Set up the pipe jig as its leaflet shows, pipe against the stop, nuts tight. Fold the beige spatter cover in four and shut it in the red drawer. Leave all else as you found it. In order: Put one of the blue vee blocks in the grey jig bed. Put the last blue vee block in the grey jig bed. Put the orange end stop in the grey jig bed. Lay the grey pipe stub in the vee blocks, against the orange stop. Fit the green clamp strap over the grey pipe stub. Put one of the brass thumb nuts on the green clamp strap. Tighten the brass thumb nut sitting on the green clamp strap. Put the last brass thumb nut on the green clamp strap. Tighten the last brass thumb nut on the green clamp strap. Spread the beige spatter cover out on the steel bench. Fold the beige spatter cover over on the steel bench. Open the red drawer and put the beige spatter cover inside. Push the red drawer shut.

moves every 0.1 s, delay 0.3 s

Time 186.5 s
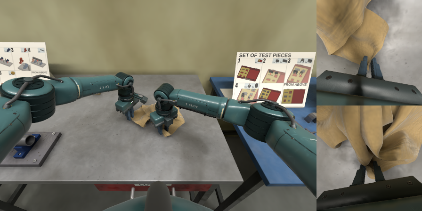C542 R505627350500600500584500554021e566564308 L465628371500600501448500414005e428549311 E500541

R500503499499500500493
R500503500499500500493
R500503500499500501493
R500503499500500501493
R500503499500500500500
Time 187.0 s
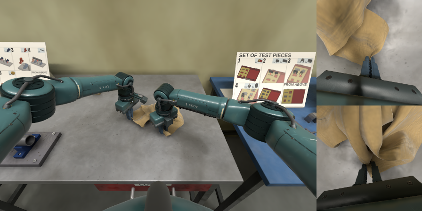C542 R505627350500600500584499554013e566564308 L465628371500600500448500414003e428549311 E500541

hold
hold
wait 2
R502491497499496501500 L498492495499498500500
R506478494498492501500 L497478490498496500500
R509464491498490501500 L496462486498494500500
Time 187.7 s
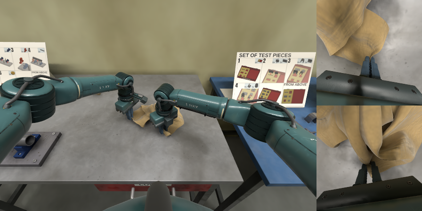C542 R505627350500600501584499554013e566564308 L465628371500600500448500414003e428549311 E500541

R510456489497487501500 L495454483498492500500
R512454488497485501500 L494452481497491501500
R513454488497486501500 L495453479497492501500
R515455486497486501500 L495454477497492501500
R516456484497485501500 L493455475497492500500
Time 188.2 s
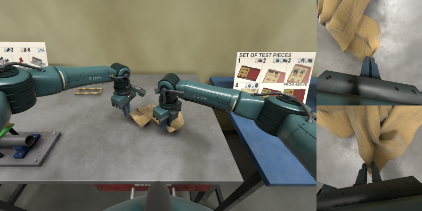C542 R509611346498600498573503568013e575556308 L463611364500600498457498410003e417536308 E500541

R517458482497485501500 L492457471496492500500
R519459481497486501500e520477495 L492459469497492501500e480475484
R521460480497486501500e522467492 L492460468497492501500e481475483
R522461479496486501500e522464490 L492461467497492501500
R521461479496486501500e520463488 L491461466497492500500
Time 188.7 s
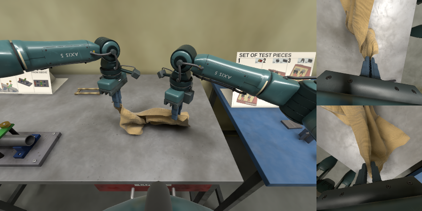C542 R517587337497600493551508586013e586545306 L459587350499600492471492405003e406523301 E500541

R521461479497486501500e520465485 L491461466497492500500
R521461479497487501500e518468484 L491461466496492500500
R522461479497487501500e518467481 L492461467496492501500
R522461479497486501500e516466479 L492461467497492501500
R521462479497486501500e514469478 L491462467497493501500
